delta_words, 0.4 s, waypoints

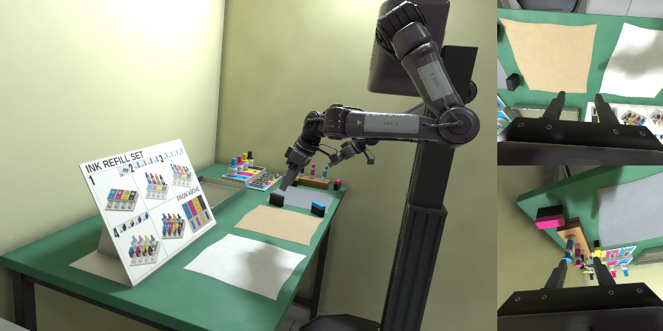R 413 369 1622, -59 71 38, -54 0 -84, 48. L 147 328 1103, -32 94 14, -40 0 -92, 55. Base. Camera 499, 2 25 97, 100 -9 0

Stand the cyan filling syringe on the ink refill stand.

R left 6 down 22 away 10 cw 16 L left 1 tipaway 0 B501500500
